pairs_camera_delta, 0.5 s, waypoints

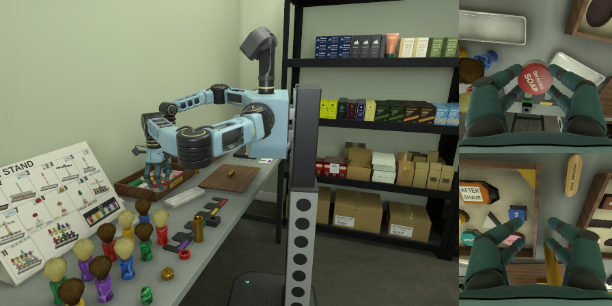R -286 4 1491, 2 96 30, 34 -28 90, 35, tips 18 -26 131, 19 25 131, -19 25 131, -19 -25 131. L -256 105 1096, 3 95 30, 24 -30 93, 35, tips 19 25 130, 19 -26 131, -19 -27 131, -19 26 131. Base. Camera 553, -1 -95 -30

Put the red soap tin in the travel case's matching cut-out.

R: position x=-46 y=-12 z=+95 rotation rx=+0.4 ry=-2.0 rz=-0.4 grip=-1 thumb thumb_x=+0 thumb_y=+1 thumb_z=+1 index index_x=+0 index_y=+0 index_z=+1 middle middle_x=+0 middle_y=+0 middle_z=+1 ring ring_x=+0 ring_y=+0 ring_z=+1 | L: position x=-61 y=-25 z=+138 rotation rx=+0.4 ry=+7.9 rz=+2.9 grip=-15 thumb thumb_x=+0 thumb_y=-9 thumb_z=-2 index index_x=+0 index_y=+17 index_z=-5 middle middle_x=+0 middle_y=+15 middle_z=-4 ring ring_x=+0 ring_y=-16 ring_z=-4 | base forward=+0 left=+0 turn_left=+0.0
